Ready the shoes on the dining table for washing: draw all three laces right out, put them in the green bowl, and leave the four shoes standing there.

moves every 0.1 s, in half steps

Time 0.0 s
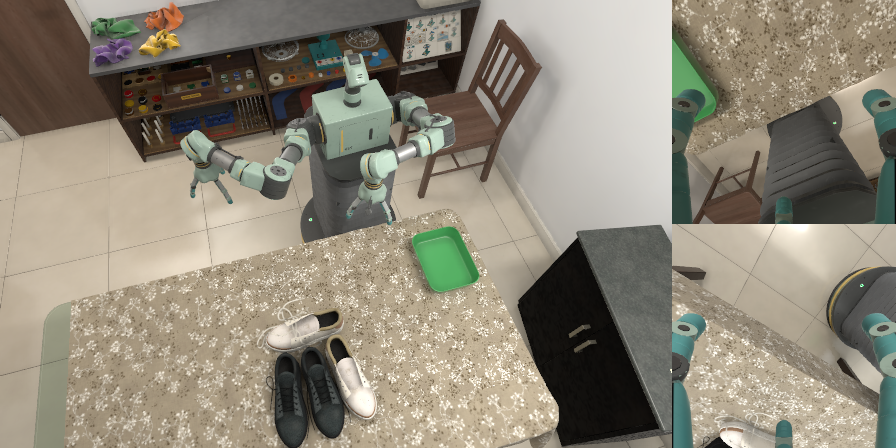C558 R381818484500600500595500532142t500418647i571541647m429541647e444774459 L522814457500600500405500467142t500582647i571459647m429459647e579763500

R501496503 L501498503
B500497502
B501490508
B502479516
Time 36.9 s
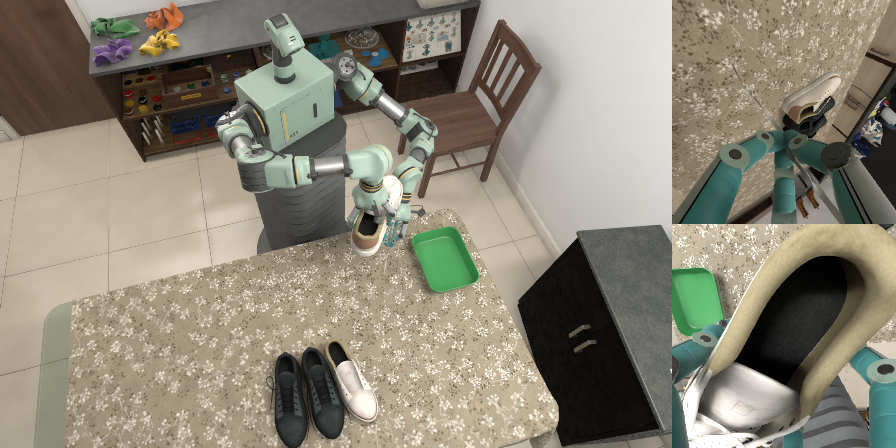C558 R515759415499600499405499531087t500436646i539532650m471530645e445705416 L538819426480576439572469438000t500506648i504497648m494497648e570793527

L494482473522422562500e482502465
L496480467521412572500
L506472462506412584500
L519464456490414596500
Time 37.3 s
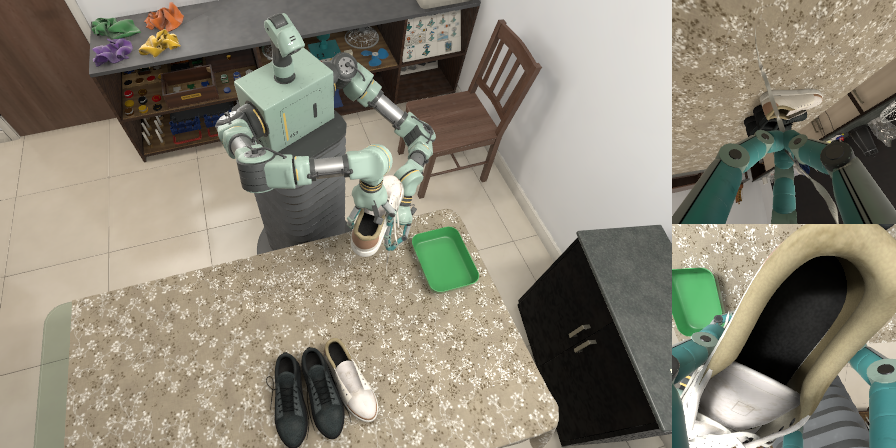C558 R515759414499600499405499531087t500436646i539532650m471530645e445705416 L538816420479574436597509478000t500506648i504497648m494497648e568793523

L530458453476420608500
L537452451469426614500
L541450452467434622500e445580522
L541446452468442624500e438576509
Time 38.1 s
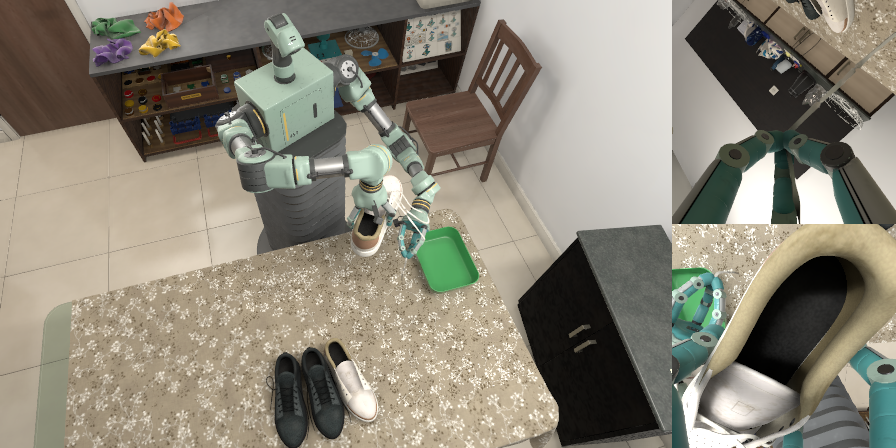C558 R515759415499600499405499531087t500436646i538532650m471530645e445705416 L549799405468515406520598509000t500506648i504497648m494497648e554812527

L553404479515482623500
L552398481521488623500
R497494503 L552396481524492621500
L552396481526496622500
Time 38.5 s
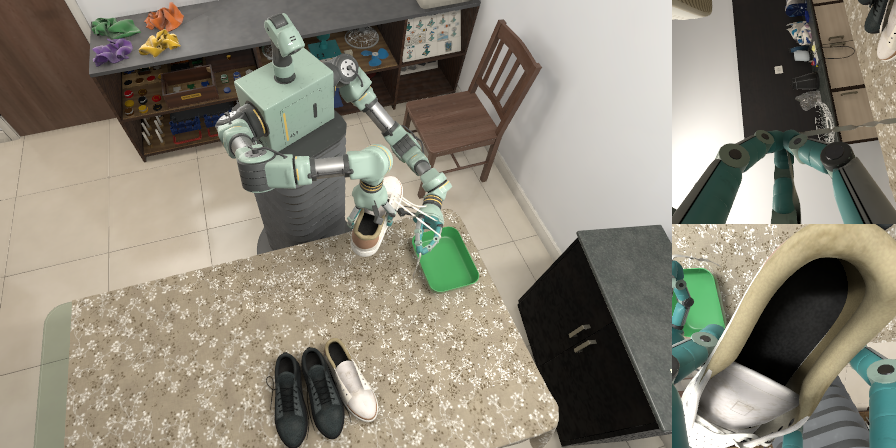C558 R515759415498600499405499532087t500436646i538532650m472529645e445705416 L557784402469505405458589518000t500505648i504497648m494497648e557807522

L552396481526498622500
R491494501501500498500 L551392485523498617500
R471500491i491481498m514480493 L540380498512494586500
R446508478i499481499m512484494 L531366514503486549500
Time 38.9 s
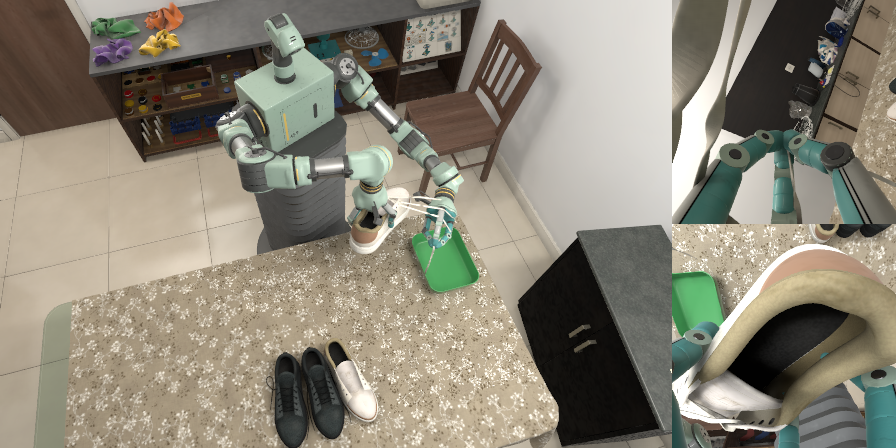C558 R514759413499600499406499533078t500430645i525531648m476521644e445705416 L564768399471498404418552524000t500506648i504497648m494497648e562798519

R424514469i507481501m510489496 L523358526496474520500e539448508
R412520465i501484500m512488495 L519358531492464504500e530458504
R414520466 L519370531490464499500e513472492
R426518468t500536499i495483498m507484495 L510388528489470496500
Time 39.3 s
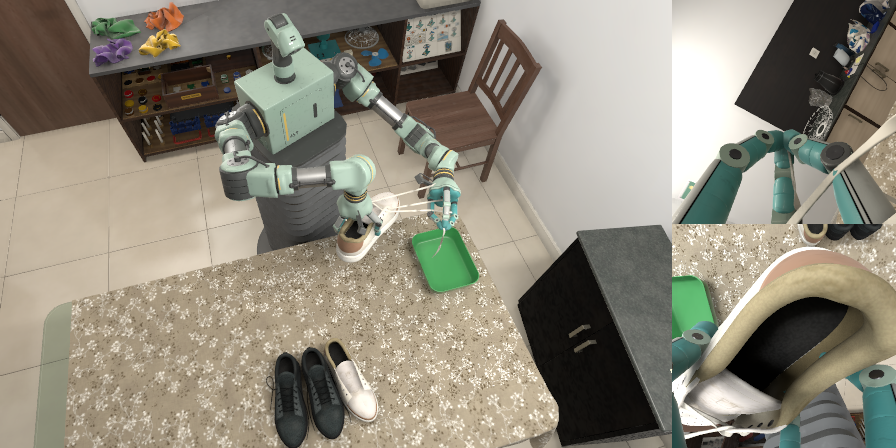C558 R504762408500600499406500533077t500429645i524531649m478521644e434706411 L567749403489493401413550506000t500506648i504497648m494497648e567792520

R435516473 L515404526489474496500
R441516475i501484499m509487495 L517414526491480495500
R445516476 L513422523491486495500
R450514478 L509428524494490494500
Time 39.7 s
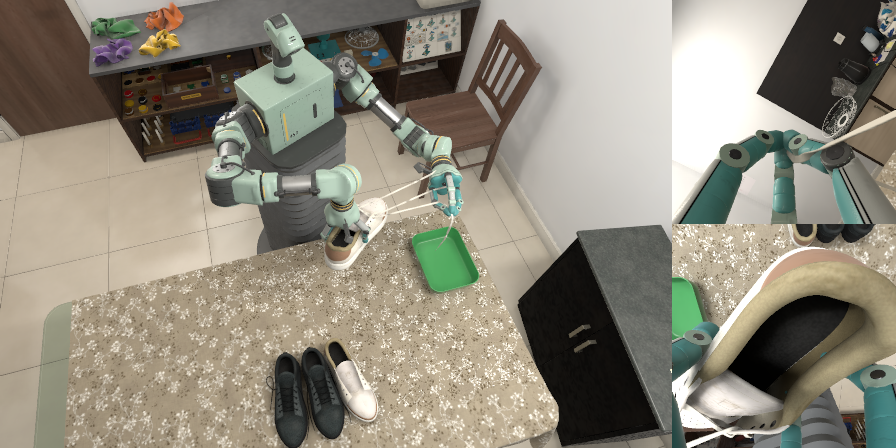C558 R496764404500600500405500532077t500431645i525532649m479522643e426708408 L569737405501488401414551493000t500506648i504497648m494497648e565792516

R456508481i496482498m507482495 L506432521494490494500
R452514480 L510432522494490494500
R450516480t500538500i502484499m509488496 L514434521496492494500
R448520479 L516434522497494495500
